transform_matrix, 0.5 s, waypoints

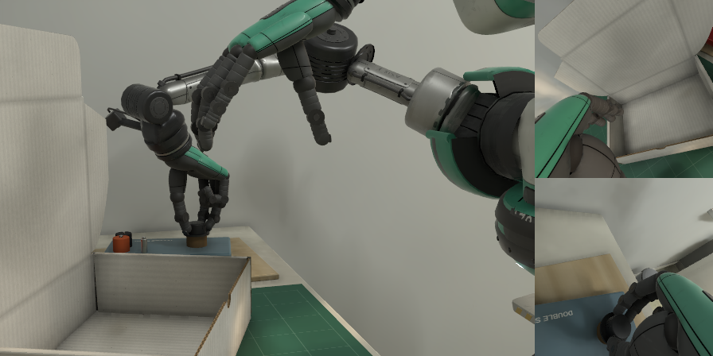R 516 -332 72, 0 0 -100, -75 -66 0, 24, tips 15 27 124, 24 66 126, 6 66 126, -10 40 66, -22 39 60. L 463 49 245, -1 0 -100, -100 0 1, 96, tips 15 12 123, 21 -106 124, 4 -106 125, -13 -107 122, -28 -104 102. Base. Camera 560 661 296, -16 -98 -15, -99 16 -1
right matrix: 0.661 -0.750 -0.003 0.516 -0.750 -0.661 0.002 -0.332 -0.004 0.001 -1.000 0.072; gripper: 0.024; thumb: 0.015 0.027 0.124; index: 0.024 0.066 0.126; middle: 0.006 0.066 0.126; ring: -0.010 0.040 0.066; little: -0.022 0.039 0.060
left matrix: 0.001 -1.000 -0.006 0.463 -1.000 -0.001 -0.003 0.049 0.003 0.006 -1.000 0.245; gripper: 0.096; thumb: 0.015 0.012 0.123; index: 0.021 -0.106 0.124; middle: 0.004 -0.106 0.125; ring: -0.013 -0.107 0.122; little: -0.028 -0.104 0.102
base: 0.000 0.000 0.000

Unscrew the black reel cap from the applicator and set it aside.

right matrix: 0.662 -0.750 -0.003 0.516 -0.750 -0.662 0.003 -0.332 -0.004 0.001 -1.000 0.072; gripper: 0.005; thumb: 0.019 0.062 0.108; index: 0.022 0.047 0.118; middle: 0.005 0.047 0.116; ring: -0.010 0.040 0.062; little: -0.021 0.040 0.056
